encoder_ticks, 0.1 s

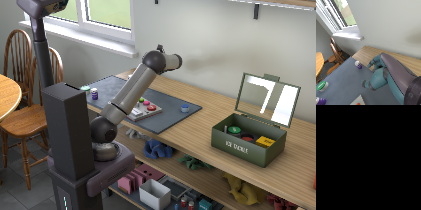R joints 9 51 35 66 41 46 -21, 656 300 145, -37 74 -57, 90 43 -2, 28, tips 15 17 125, 15 77 125, 6 43 74, -10 40 67, -21 39 60. Torso joints 599. Base. Camera -730 -1012 879, 67 60 -44, 66 -75 -2
2156,2624,2445,2796,2516,2574,1809,28,15,17,125,15,77,125,6,43,74,-10,40,67,-21,39,60,599,0,0,2048

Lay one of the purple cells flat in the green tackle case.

2048,2722,2456,2678,2523,2548,1847,28,15,17,125,15,77,125,6,43,74,-10,40,67,-21,39,60,599,0,0,2048
